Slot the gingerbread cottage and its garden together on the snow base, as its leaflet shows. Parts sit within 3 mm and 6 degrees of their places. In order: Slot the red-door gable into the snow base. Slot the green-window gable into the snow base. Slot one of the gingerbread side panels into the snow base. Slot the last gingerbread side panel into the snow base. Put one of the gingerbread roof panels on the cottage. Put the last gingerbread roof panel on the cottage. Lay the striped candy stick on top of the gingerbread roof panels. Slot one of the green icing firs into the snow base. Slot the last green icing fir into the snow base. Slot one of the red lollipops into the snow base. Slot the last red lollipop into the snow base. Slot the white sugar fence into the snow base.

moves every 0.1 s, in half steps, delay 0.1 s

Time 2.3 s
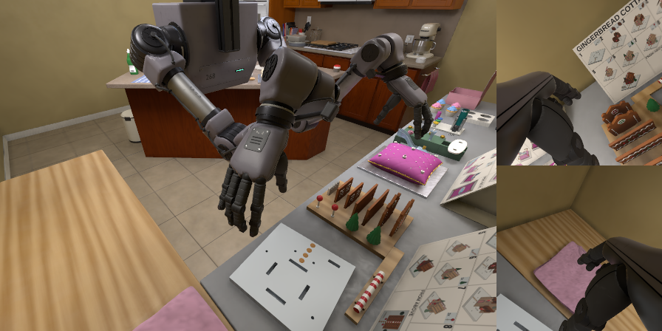C534 R511570325507600495443500418096t515488623i526605624m505606625r484606622l460602603e493579397 L611573408500600500433500574096t515512623i526395624m505394625r484394622l460398603e552585453

hold
R500496500 L500496500
R500486500e500486500 L500486500e500486500
R500470500e499470502 L500470500e499470502
R500456500e500458500 L500456500e500458500
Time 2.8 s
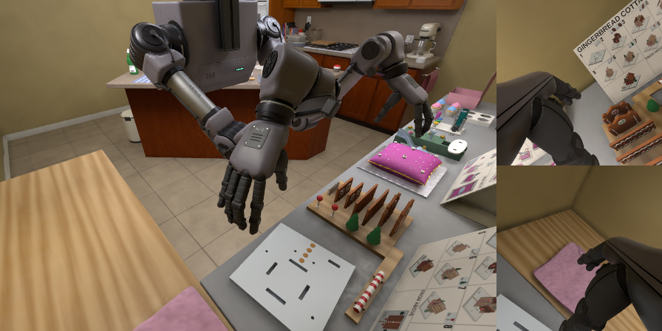C534 R511567325507600495443500418096t515488623i526605624m505606625r484606622l460602603e493578397 L611571408500600500433500574096t515512623i526395624m505394625r484394622l460398603e552584453

R500450500e502454496 L500450500e505454496
R500450500e503454495 L500450500e505454496
R501458498e501458498 L501458498e501458498
R500462500e500460500 L500462500e500460500
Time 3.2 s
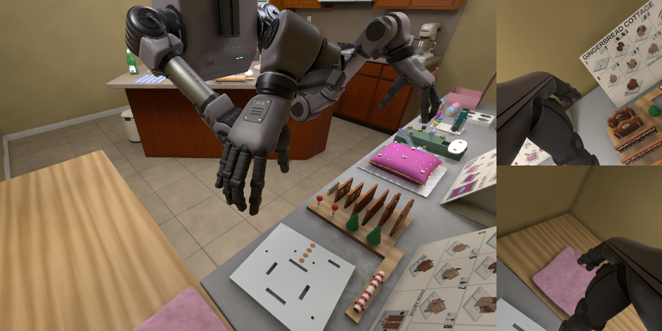C534 R511557325507600495443500418096t515488623i526605624m505606625r484606622l460602603e493568396 L611560408500600500433500574096t515512623i526395624m505394625r484394622l460398603e553574453

R500462500e499462502 L500462500e499462502
R500460500e500460500 L500460500e500460500
R500462500e500460500 L500462500e499462502
R500460500e500460500 L500460500e500460500
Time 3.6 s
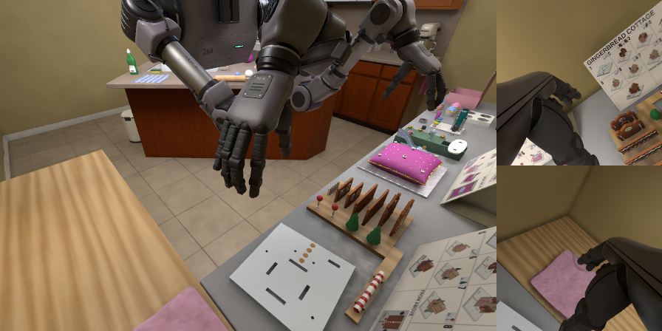C534 R511548325507600495443500418096t515488623i526605624m505606625r484606622l460602603e493559396 L611551408500600500433500574096t515512623i526395624m505394625r484394622l460398603e553565453

R500460500e499460502 L500460500e500460500
R500464500e499462502 L500466500e496462503
R500472500e496466507 L500472500e494466506
R500486500 L500484500
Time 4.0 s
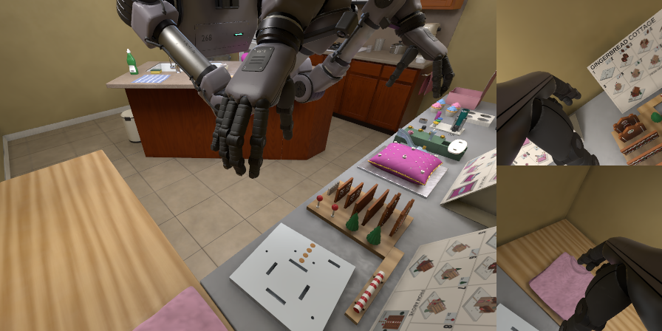C534 R511540325507600495443500418096t515488623i526605624m505606625r484606622l460602603e493551396 L611543408500600500433500574096t515512623i526395624m505394625r484394622l460398603e553557453

hold
hold
hold
hold
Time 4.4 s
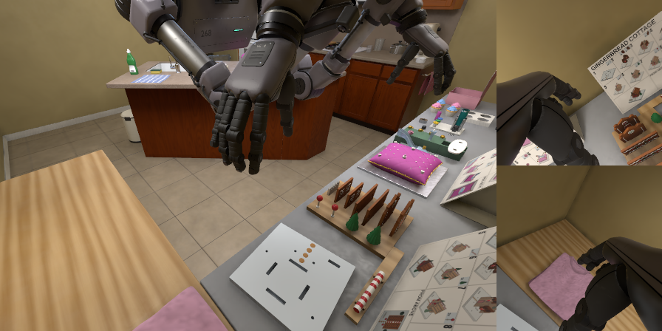C534 R511539325507600495443500418096t515488623i526605624m505606625r484606622l460602603e493549397 L611542408500600500433500574096t515512623i526395624m505394625r484394622l460398603e552555453

hold
L500500500 B500501497
B499502491
B498504483
B498506474
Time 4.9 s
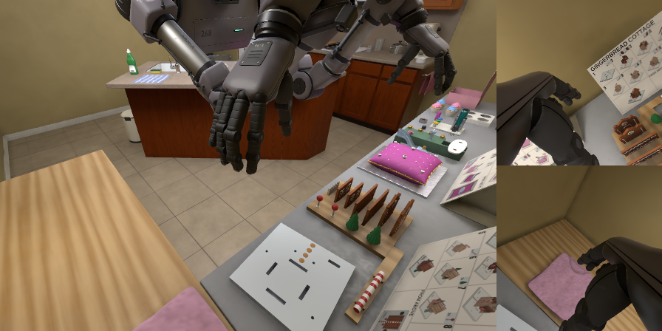C534 R509539325507600495443500418096t515488623i526605624m505606625r484606622l460602603e492548397 L611542407500600500434500575096t515512623i526395624m505394625r484394622l460398603e552555453

B497508466
B497510459
B496511452
B496513445
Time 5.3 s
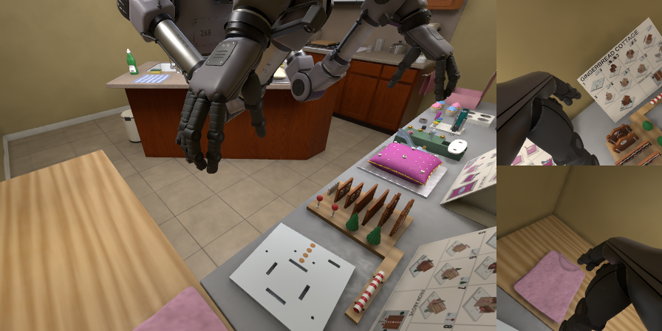C534 R496539325507600494435500424096t515488623i526605624m505606625r484606622l460602603e486548398 L605542396500600500442500581096t515512623i526395624m505394625r484394622l460398603e551555448

B495514439
B495515434
B495516430
B495518426
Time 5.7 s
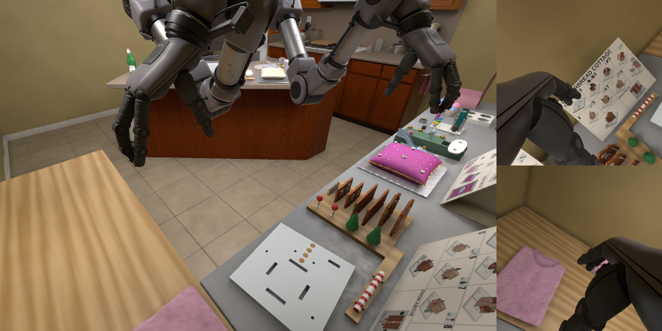C534 R472539328506600493422500437096t515488623i526605624m505606625r484606622l460602603e476548402 L592542378500600500458500591096t515512623i526395624m505394625r484394622l460398603e549554439

B494519422
B494519420
B494519418
B494519417
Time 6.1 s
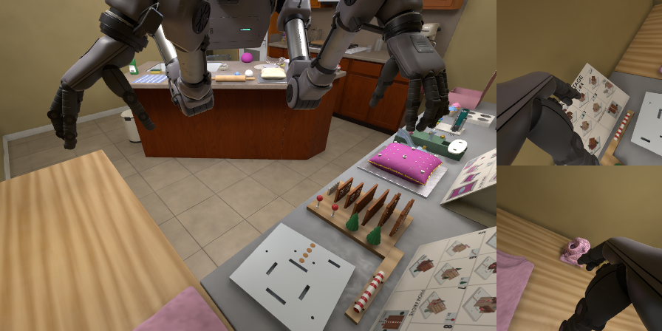C534 R443539338504600492410500457096t515488623i526605624m505606625r484606622l460602603e464548409 L571542360500600500480500598096t515512623i526395624m505394625r484394622l460398603e543554428

B494519419
B494519419
B494519420
B495518425
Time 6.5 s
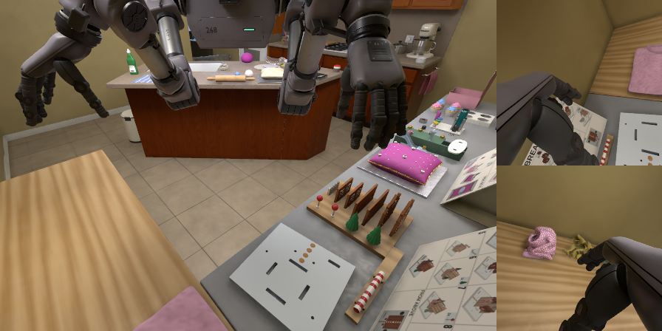C534 R415539357502600491402500481096t515488623i526605624m505606625r484606622l460602603e453548420 L545542345500600500505500600096t515512623i526395624m505394625r484394622l460398603e535554419

B495517426
B495516431
B495514438
B495513443
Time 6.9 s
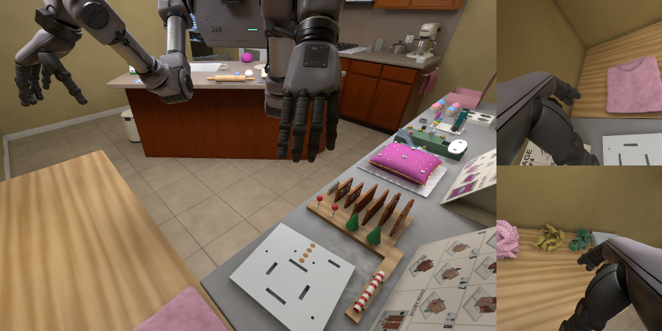C534 R395539378500600491400500503096t515488623i526605624m505606625r484606622l460602603e446548432 L519542338500600500527500596096t515512623i526395624m505394625r484394622l460398603e525554412

B496512449
B496510457
B497509463
B498507471
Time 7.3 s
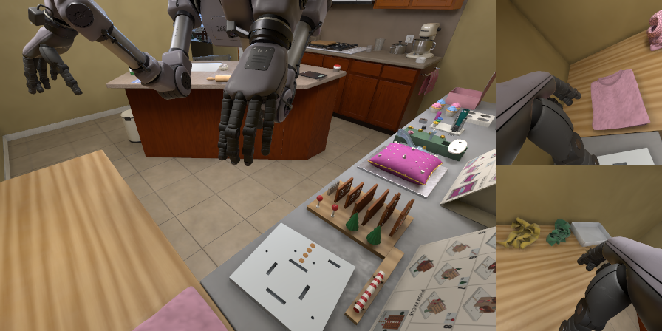C534 R384539396499600491402500519096t515488623i526605624m505606625r484606622l460602603e442548441 L500542337500600500542500591096t515512623i526395624m505394625r484394622l460398603e518554409

B498505479
B499503487
hold
hold
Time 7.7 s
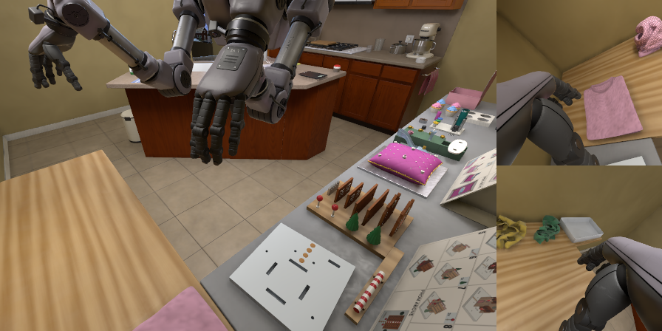C534 R380539404498600491403500526096t515488623i526605624m505606625r484606622l460602603e442548445 L492542337500600500548500588096t515512623i526395624m505394625r484394622l460398603e515554408

hold
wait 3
Lr500502500
Lr502525500l502510504
Lr505555484l508539504
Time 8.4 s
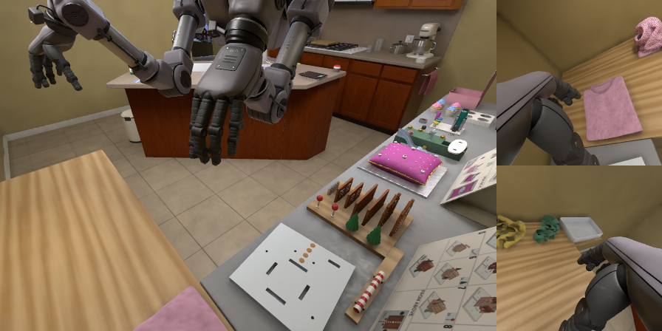C534 R380539404498600491403500526096t515488623i526605624m505606625r484606622l460602603e441548445 L492542337500600500548500588096t515512623i526395624m505394625r484394622l460398603e515555408

Lr505560459l513561483
Lr502540446l510552455
Lr500513463l505526456
Lr500502483
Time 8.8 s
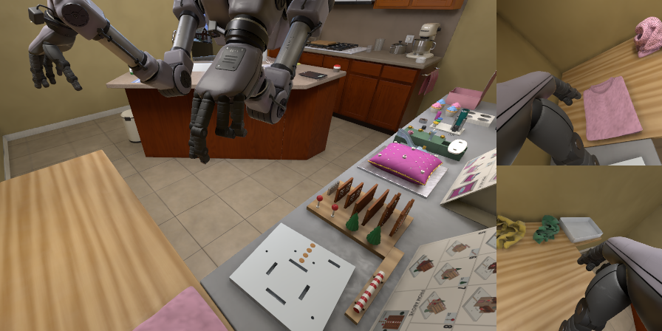C534 R380539404498600491403500526096t515488623i526605624m505606625r484606622l460602603e442548445 L492542337500600500548500588096t515512623i526395624m505394625r489459585l473459588e515555408

Lr500500495l500500493
L504502502t500498501i500502501m500502500l500500496
L518514505496494498500t500495501i499505501m500506500r500500498
L536528509495488497500t500492501i499508501m500509500
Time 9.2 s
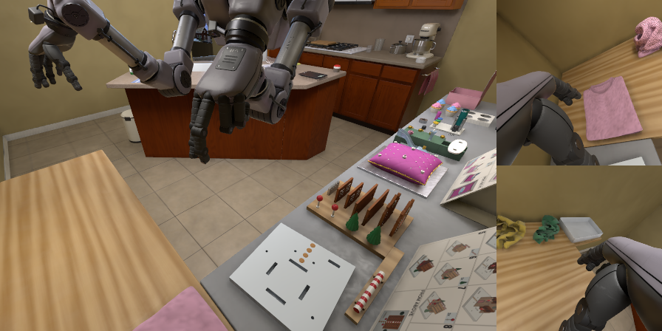C534 R380539404498600491403500526096t515488623i526605624m505606625r484606622l460602603e442548445 L492542337500600500548500588096t515512623i526395625m505394625r489460567l473463562e515555408

L554544514493484496500t500490501i499510500m500510500
L570554518491482495500t500489500i499510500m500511500
L580560521491480495500t500489500i499510500m500511500
L583562523492478493500t500489500i499510500m500511500
